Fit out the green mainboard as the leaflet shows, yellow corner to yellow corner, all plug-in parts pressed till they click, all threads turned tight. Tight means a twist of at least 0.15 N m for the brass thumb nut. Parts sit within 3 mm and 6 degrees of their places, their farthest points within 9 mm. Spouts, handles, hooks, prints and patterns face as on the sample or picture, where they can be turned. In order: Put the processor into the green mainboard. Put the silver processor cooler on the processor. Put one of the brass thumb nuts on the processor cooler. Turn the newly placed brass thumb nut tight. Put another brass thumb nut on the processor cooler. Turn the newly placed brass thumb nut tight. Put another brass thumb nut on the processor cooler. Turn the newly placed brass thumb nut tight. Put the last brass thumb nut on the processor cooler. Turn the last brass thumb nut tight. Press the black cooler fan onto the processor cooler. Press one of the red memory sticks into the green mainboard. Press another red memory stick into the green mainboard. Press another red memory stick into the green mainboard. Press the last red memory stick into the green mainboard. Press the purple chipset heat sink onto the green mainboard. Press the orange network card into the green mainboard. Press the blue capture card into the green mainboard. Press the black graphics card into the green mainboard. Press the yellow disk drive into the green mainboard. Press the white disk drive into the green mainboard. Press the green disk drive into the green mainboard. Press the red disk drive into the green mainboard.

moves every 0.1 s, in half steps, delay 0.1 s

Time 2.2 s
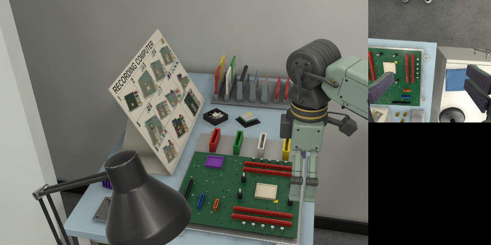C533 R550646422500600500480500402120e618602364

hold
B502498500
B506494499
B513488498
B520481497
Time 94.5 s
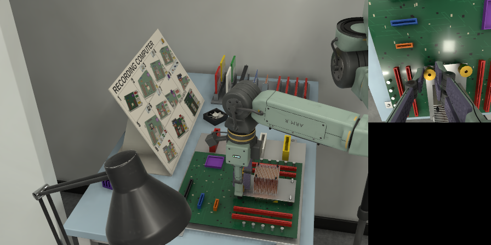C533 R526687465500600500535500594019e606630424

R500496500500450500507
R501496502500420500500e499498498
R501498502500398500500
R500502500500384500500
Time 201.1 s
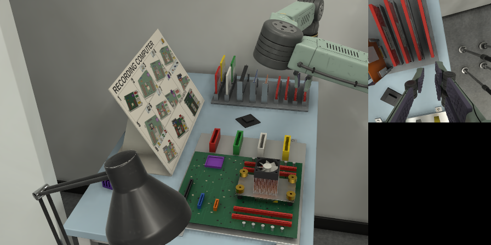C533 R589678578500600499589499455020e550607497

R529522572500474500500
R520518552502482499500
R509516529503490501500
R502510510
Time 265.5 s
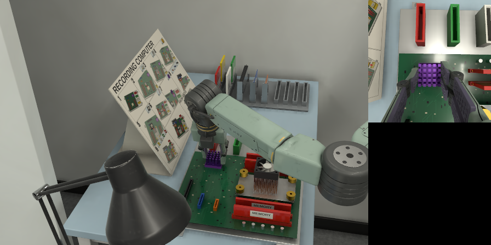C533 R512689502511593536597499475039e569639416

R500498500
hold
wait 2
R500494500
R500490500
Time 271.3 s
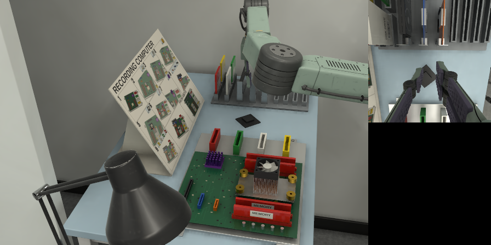C533 R550672575503600508597499475024e546614476

R549496591491500504500
R543498580493500503500
R531502561494500502500
R518510538
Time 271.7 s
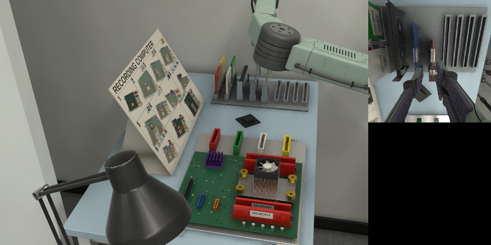C533 R560671594501600500597499475024e550611501

R508518516
R502524506500500500500
R501520502
R500512500
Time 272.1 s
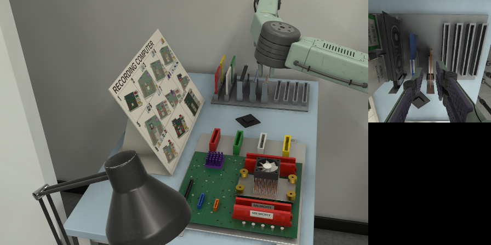C533 R562675597500600499597500475024e552612507

hold
hold
hold
R502510499
R503520497
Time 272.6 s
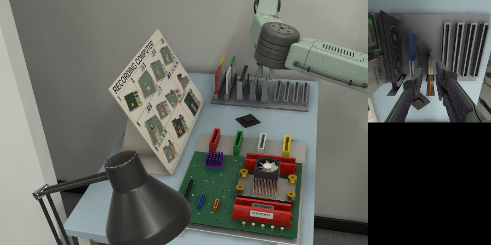C533 R562676597500600499597500475024e551613507

R501530497
R499534498
R502534499
R502526499
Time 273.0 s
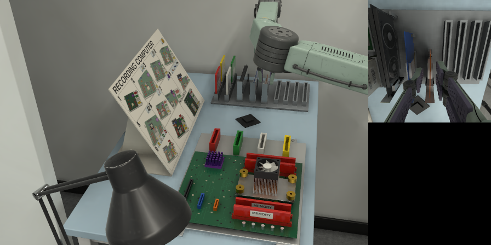C533 R562681597500600499597500475024e551616507

R500514500
hold
hold
R500500500500500500476
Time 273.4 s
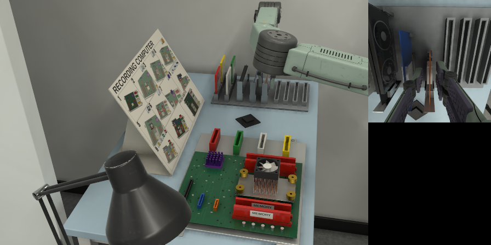C533 R562685597500600499597500475024e550617507

hold
hold
hold
hold
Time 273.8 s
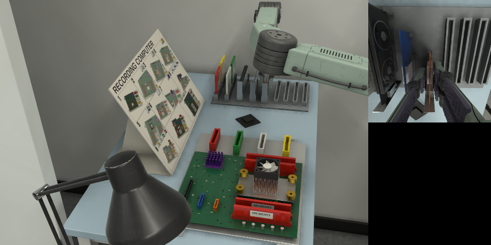C533 R562686597500600499597500475010e550617507

hold
hold
hold
hold
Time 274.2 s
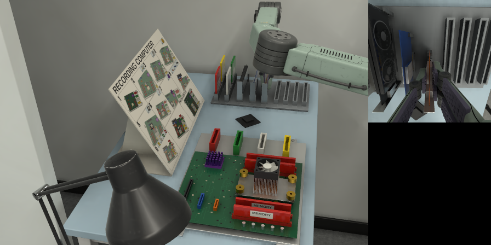C533 R562686597500600499597499475009e550617507

hold
R500486500
R500470500
R500452500
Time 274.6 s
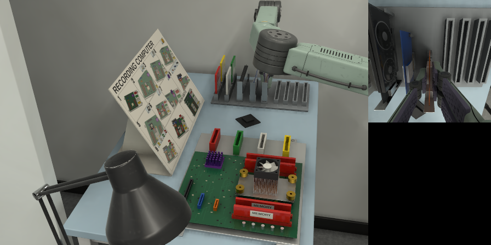C533 R562684597500600499597499475009e550617507

R499442498
R496450491
R492468478
R482484451
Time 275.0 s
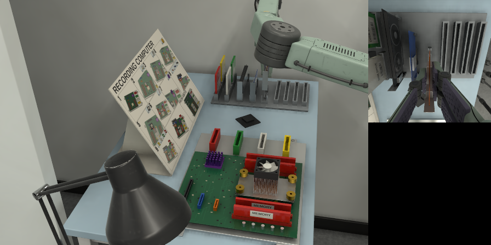C533 R562673595500600499597500475009e551612506

R473490427
R465494406500500500500
R462498399
R461498395
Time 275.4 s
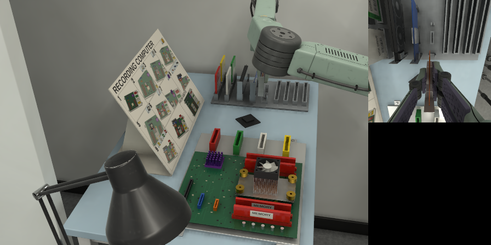C533 R555671579500600500597500475009e548610491

R461500395
R461500395
R461500395
R461500395498500501500
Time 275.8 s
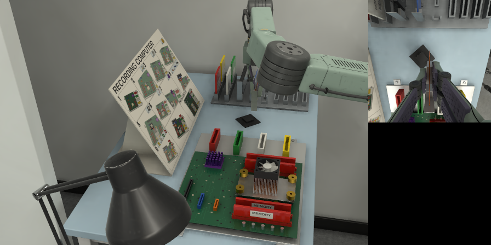C533 R547671556500600500597500475009e548609469

R461502397
R461502395
R461502397e531514412
R461502395
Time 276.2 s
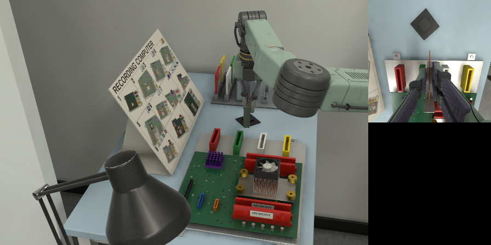C533 R539671534500600500597500475009e553610447

R462504399
R462502399
R461502395
R461504395
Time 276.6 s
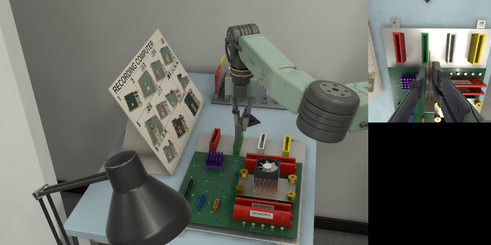C533 R531672512500600500597500475009e561613429

R461504397
R461504395
R461504397
R463504396498500501500
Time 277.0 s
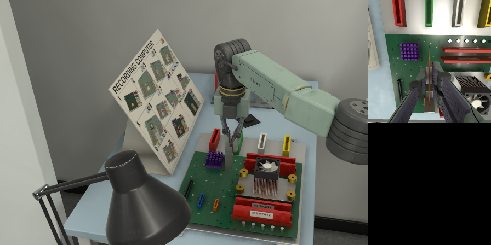C533 R522673489500600500597500475009e572615416

R463504396
R462506399
R465506406
R473506427
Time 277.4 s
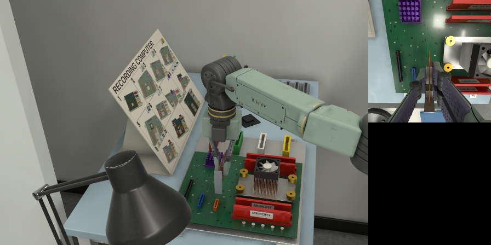C533 R514674467500600500597500475009e580618407

R482508451
R491514476
R497518493
R500512500
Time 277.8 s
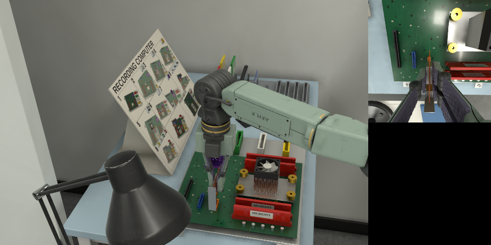C533 R511677458500600499597500475009e584620405

hold
R500500500
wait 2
R498506501
R498512501
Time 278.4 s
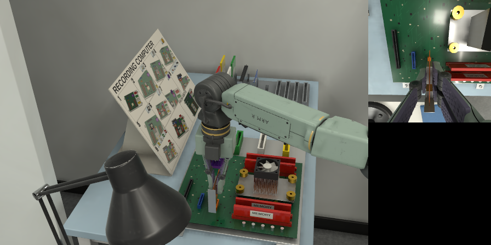C533 R511678458500600499597500475009e584620404

R498514501
R500516500
R500518500
R500520500
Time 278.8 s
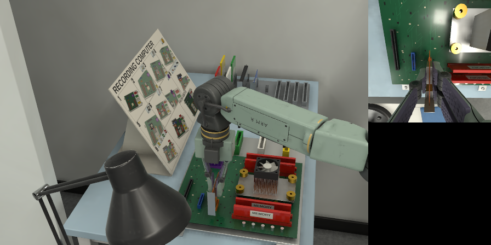C533 R510680458500600499597500475009e583622404

R500520500
R500528500
R500536500
R500542500
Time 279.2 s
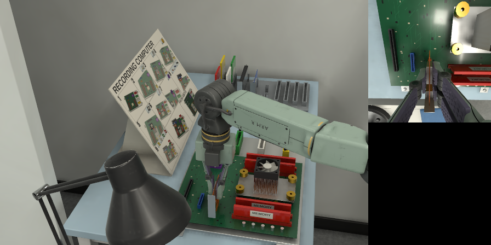C533 R511682458499600499597501475009e583623404

hold
hold
R500534500
R500528500
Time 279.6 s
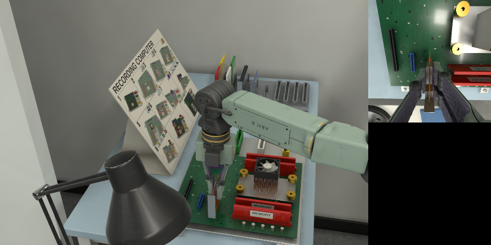C533 R511682458499600500597501475009e583623404

R500518500
R501508502
R501500502
R501494502
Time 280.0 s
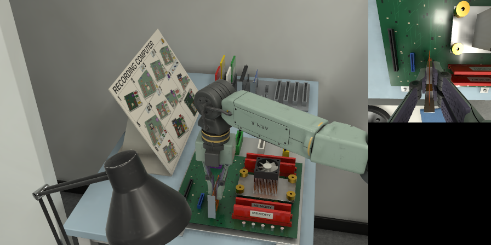C533 R511682458499600500597501475009e583623404

hold
hold
R500494500500500500510
hold
hold
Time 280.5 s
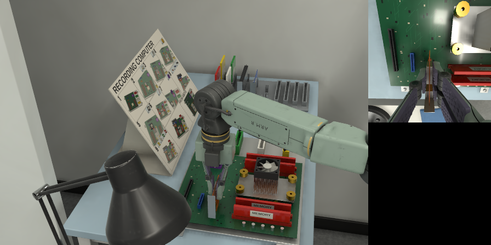C533 R511682458499600500597500475009e584622404

hold
hold
hold
R501494502
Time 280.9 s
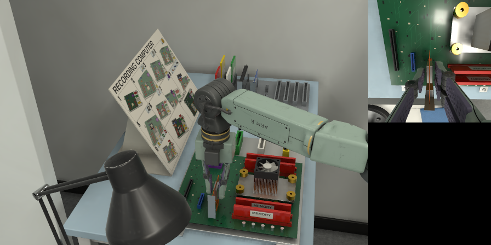C533 R510681458499600499597500475019e583622404

R501482502
R502464512
R509444529
R516438554500500500505
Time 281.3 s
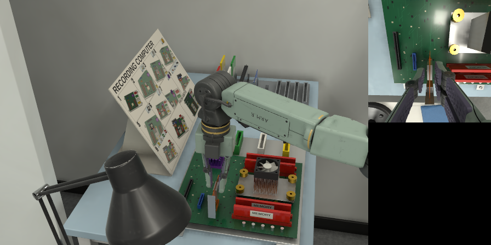C533 R511676460499600500597501475019e583620405

R522448577
R526460593
R529472600
R530480604
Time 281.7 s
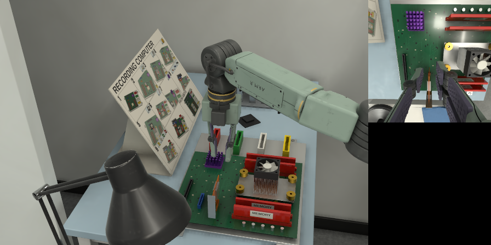C533 R516665477499600499597501475024e579613410

R531488606
R531492606e453492552
R530496604
R530500604
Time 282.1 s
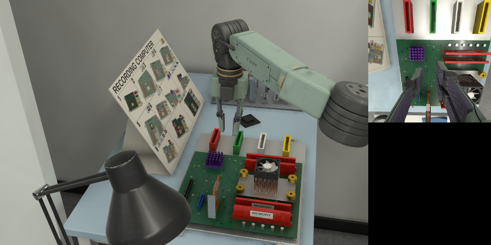C533 R523662499499600499597501475024e569609420

R531502606
R531502606
R531504606
R530508602
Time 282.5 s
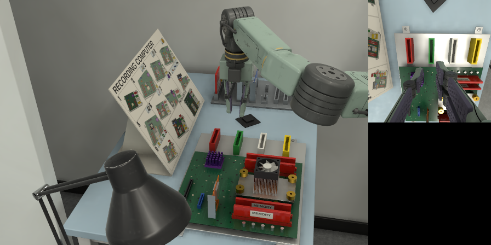C533 R529663522499600499597501475024e559607435

R530508602502500499500
R531508606
R530510604
R531512606
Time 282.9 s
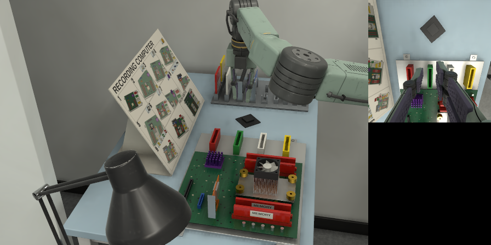C533 R536665544500600499597500475024e552606453

R530512602
R530512602502500499500
R530514604
R529516600
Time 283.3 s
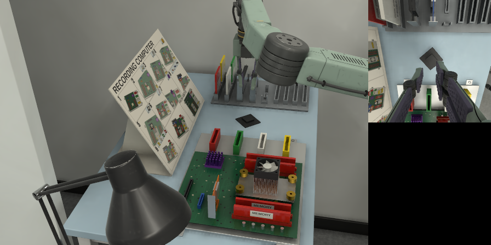C533 R542667567500600499597500475024e548607474

R532516601
R532518601
R528520598
R522518581
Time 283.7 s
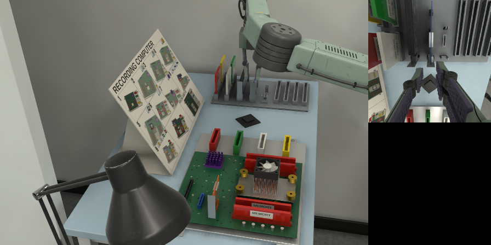C533 R549671589500600499597500475024e549609496

R516514560
R510516539
R504520516
R501518502
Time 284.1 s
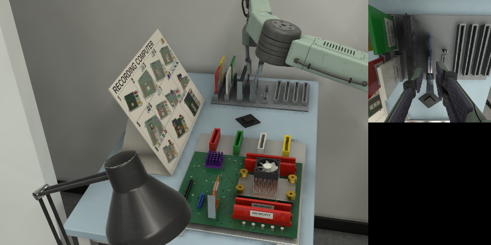C533 R552675600500600499597500475024e552612510

hold
hold
hold
R500510500
R500520500
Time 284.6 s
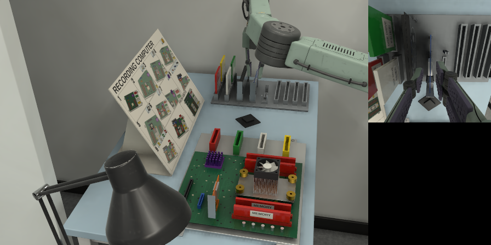C533 R552676600500600500597500475024e552613510

R501530502
R503534501
R503534501
R500526500
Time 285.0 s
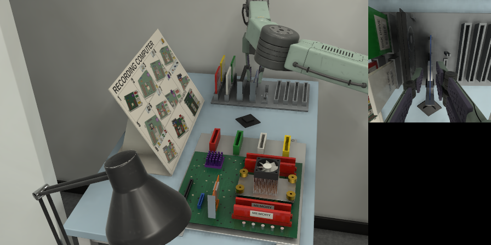C533 R552681600500600500597500475024e552616510

R500514500
hold
hold
R500500500500500500476
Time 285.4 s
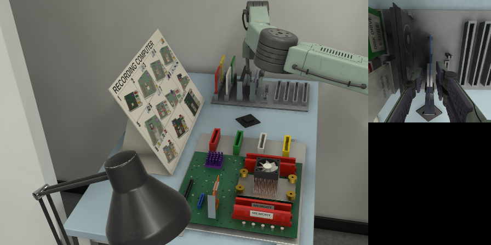C533 R553685600500600500597500475024e551618510

hold
hold
hold
hold
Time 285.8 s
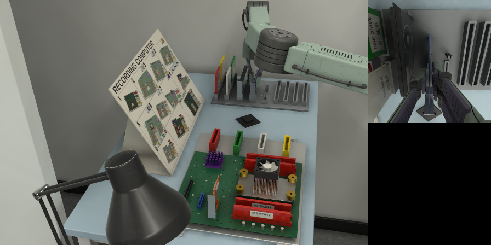C533 R553685600500600500597500475010e551618510

hold
hold
hold
hold
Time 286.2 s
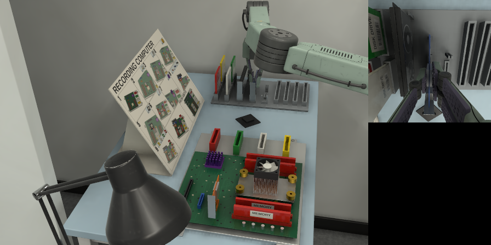C533 R553686600500600500597500475009e551618510

hold
R498486501
R497470499
R497456493
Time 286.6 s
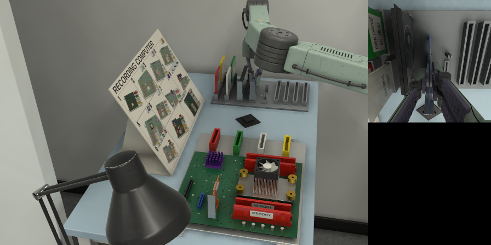C533 R553684600500600500597500475009e552617510

R492450479
R481452449
R471460421
R464470403
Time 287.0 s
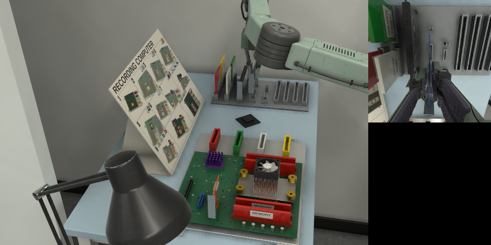C533 R550674593499600500597501475009e551612505

R462480399
R461488395
R459490391
R462494393
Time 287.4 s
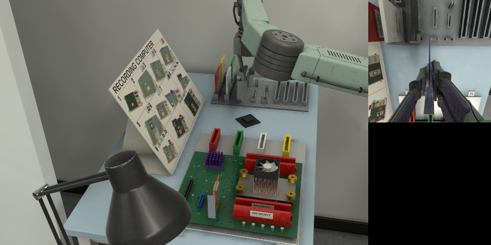C533 R541670571499600500597501475009e548608483

R463496394
R460498393498500501500
R460498393
R461500395
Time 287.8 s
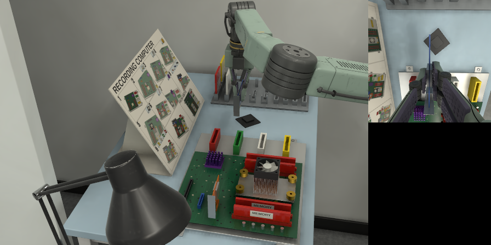C533 R534669551499600500597501475009e549608461

R461500395
R460502393
R461502395
R461502395
